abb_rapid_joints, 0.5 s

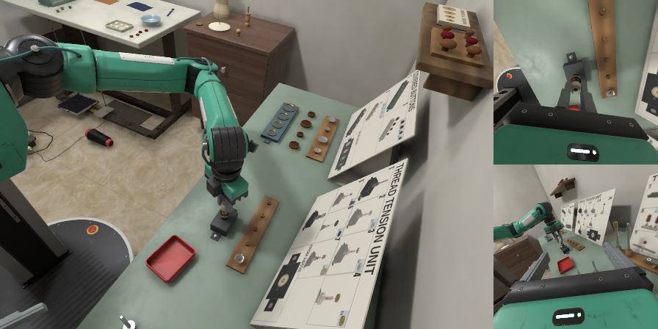R joints 43 47 -52 117 -74 24 -32, 551 -38 207, 30 95 -7, 94 -30 -17, 110. L joints 55 64 -53 110 -102 99 118, 529 378 95, 0 0 -100, 97 -22 0, 19. Torso joints 537. Camera 795 40 695, -37 59 -72, 79 60 8
T_ROB_R: MoveAbsJ [43.1,46.7,-51.9,117.5,-74.4,23.6,-31.9], vmax, fine, tool0;
T_ROB_R: g_MoveTo 110.0;
T_ROB_L: MoveAbsJ [55.4,63.7,-53.3,110.2,-102.4,99.4,117.8], vmax, fine, tool0;
T_ROB_L: g_MoveTo 19.0;
Set_torso [536.5];

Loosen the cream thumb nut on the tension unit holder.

T_ROB_L: MoveAbsJ [54.4,63.4,-51.9,110.2,-102.7,99.9,160.9], vmax, fine, tool0;
T_ROB_L: g_MoveTo 0.0;
